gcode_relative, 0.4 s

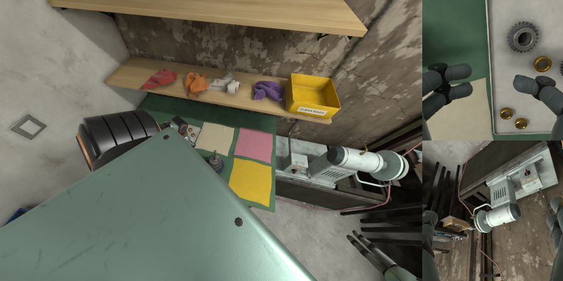R 418 -327 1163, 57 1 -82, 0 100 1, 126, tips 0 -75 146, 12 74 147, -12 74 147. L 280 514 879, 0 0 -100, -41 91 0, 42, tips 0 30 130, 12 -29 131, -12 -29 131. Base. Head 49 57. Camera 98 52 1691, 36 40 -84, 75 -66 0

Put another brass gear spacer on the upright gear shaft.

T2 G91 G1 X-9.1 Y35.2 Z-21.2 A0.0 B0.0 C15.8 S42.1
